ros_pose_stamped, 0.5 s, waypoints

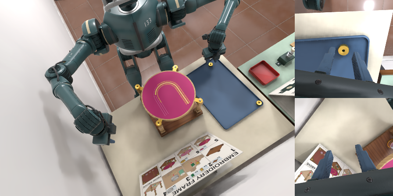R 568 -233 278, 0 0 -100, -95 30 0, 48. L 265 353 45, 0 0 -100, 2 100 0, 37. Base. Camera 785 -4 982, -42 -6 -91, 27 95 -18
right_pose: {position: {x: 0.5679, y: -0.2329, z: 0.2778}, orientation: {x: -0.592, y: 0.806, z: 0.001, w: 0.001}}
right_gripper: {position: 0.0485}
left_pose: {position: {x: 0.2646, y: 0.3532, z: 0.0451}, orientation: {x: -0.008, y: -1.000, z: 0.000, w: 0.001}}
left_gripper: {position: 0.0370}
base: {forward: 0.0000, left: 0.0000, turn_left: 0.000}

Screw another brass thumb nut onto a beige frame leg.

right_pose: {position: {x: 0.5679, y: -0.2330, z: 0.2778}, orientation: {x: -0.592, y: 0.806, z: 0.001, w: 0.001}}
left_pose: {position: {x: 0.2661, y: 0.3526, z: 0.0205}, orientation: {x: -0.010, y: -1.000, z: 0.000, w: 0.000}}
